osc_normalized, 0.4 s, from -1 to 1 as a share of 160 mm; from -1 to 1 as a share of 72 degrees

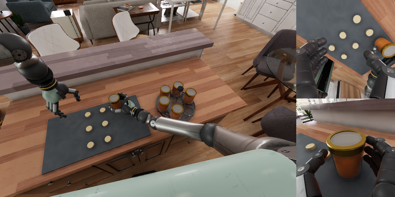R 621 107 78, 70 71 -13, 71 -70 0, 78, tips 0 -49 145, 23 48 146, 0 48 147, -23 47 146. L 519 298 240, 1 0 -100, 72 -69 1, 78, tips 0 49 145, 23 -47 147, 0 -47 147, -23 -47 147. Base. Camera 127 -11 738, 58 -12 -80, -19 -98 0

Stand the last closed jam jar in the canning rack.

[0.002, -0.003, -0.001, 0.000, 0.000, 0.000, -0.25, 0.000, 0.000, 0.000, 0.000, 0.000, 0.000, 0.000, 0.000, 0.000, 0.000, 0.000, 0.000, -0.037, 0.063, 0.019, -0.002, 0.004, 0.039, -0.24, 0.000, 0.000, 0.000, 0.000, 0.000, 0.000, 0.000, 0.000, 0.000, 0.000, 0.000, 0.000, 0.000, 0.000, 0.000]
